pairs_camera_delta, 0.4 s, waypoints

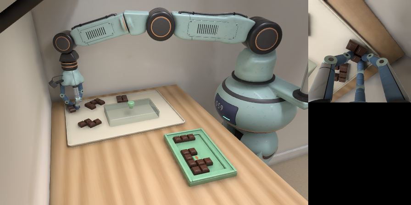R -326 4 950, -2 90 43, -56 -37 74, 18, tips 0 -25 148, 10 8 147, -10 9 148. Base. Camera 484, 2 -88 -48

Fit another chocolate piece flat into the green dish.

position x=+9 y=-25 z=-20 rotation rx=+0.3 ry=-3.6 rz=+0.0 grip=-15 thumb thumb_x=+0 thumb_y=+14 thumb_z=-5 index index_x=-1 index_y=-8 index_z=-2 middle middle_x=+3 middle_y=-9 middle_z=-3 | base forward=+0 left=+0 turn_left=+0.0
